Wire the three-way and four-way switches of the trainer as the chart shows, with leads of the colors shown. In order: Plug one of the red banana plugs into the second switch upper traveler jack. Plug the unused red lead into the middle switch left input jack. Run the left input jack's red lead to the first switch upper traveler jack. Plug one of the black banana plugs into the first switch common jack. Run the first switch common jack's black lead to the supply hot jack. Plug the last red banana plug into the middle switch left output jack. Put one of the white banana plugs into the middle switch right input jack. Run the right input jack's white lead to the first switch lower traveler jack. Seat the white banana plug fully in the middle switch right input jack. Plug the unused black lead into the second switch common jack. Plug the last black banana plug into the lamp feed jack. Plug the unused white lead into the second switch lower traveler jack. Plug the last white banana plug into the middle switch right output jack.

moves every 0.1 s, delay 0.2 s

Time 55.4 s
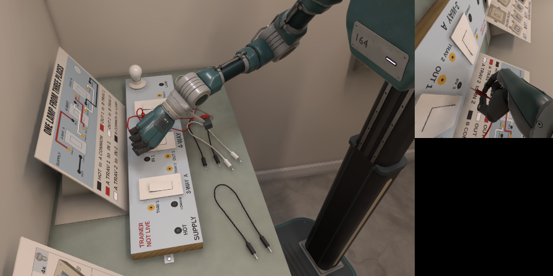C546 R453674410429567520472500404000t518534606i519555608m507545563r490543556l478542551e555631475

R502499500
hold
hold
hold
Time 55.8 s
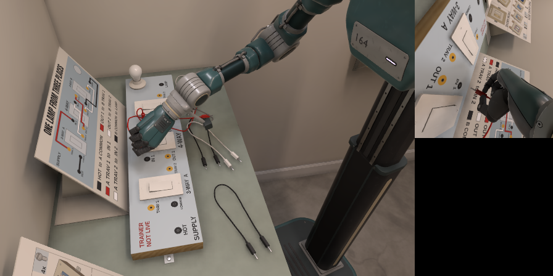C546 R453674410429567520472500404000t518534606i519555608m507545563r490543556l478542551e555631475

R502500499
hold
hold
hold
hold
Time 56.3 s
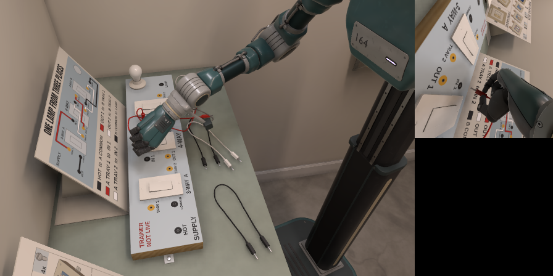C546 R454674410429567520472500404000t518534606i519555608m507545563r490543556l478542551e555631475

hold
R500505500501499500500
R498511500501498500500
R498514500501498500500
R499513499501499500500
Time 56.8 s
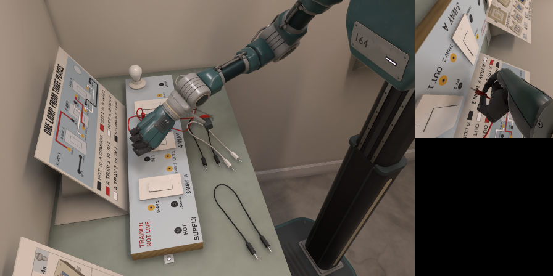C546 R453676410428567520473501404000t518534606i519555608m507545563r490543556l478542551e554631475

R500510499
R501507499
hold
R502501500
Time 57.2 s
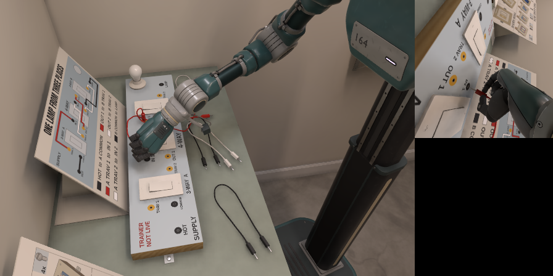C546 R452681410428567520475502403000t518534606i519555608m507545563r490543556l478542551e553631474

R502501500
hold
hold
hold
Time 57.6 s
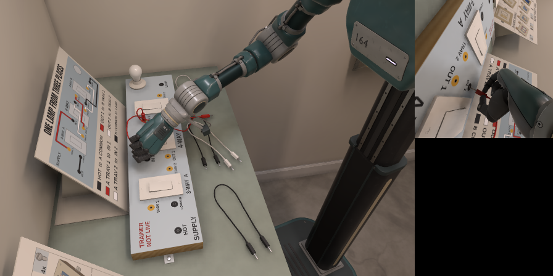C546 R452681410428567520475501403000t518535606i519555608m507545563r490543556l478542551e553631474

R503501499
R504502499
R505503500
R505504500
